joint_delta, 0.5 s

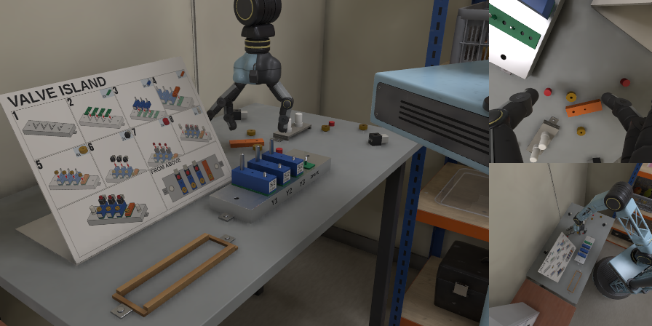R joints -23 40 -1 113 2 26 -37, 617 220 90, 0 0 -100, 55 83 0, 102, tips 0 -64 176, 30 124 158, 0 62 178, -30 124 158. Torso joints 549. Base. Camera -406 702 460, 84 -37 -39, -40 -91 -1

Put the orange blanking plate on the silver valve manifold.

R552572527383459540366501t500500500i500501499m500500500r500500500 B500500500
